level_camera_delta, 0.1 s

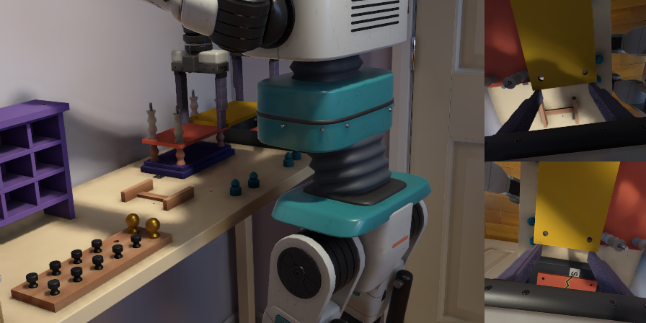R 25 352 1699, 0 100 -1, -85 0 52, 93. L -106 352 1484, 0 100 0, 85 0 -52, 94. Base. Camera 510, -1 29 96, 100 4 0

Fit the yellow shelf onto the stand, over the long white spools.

R488465502499500501501 L491464510501500499500 B500500500
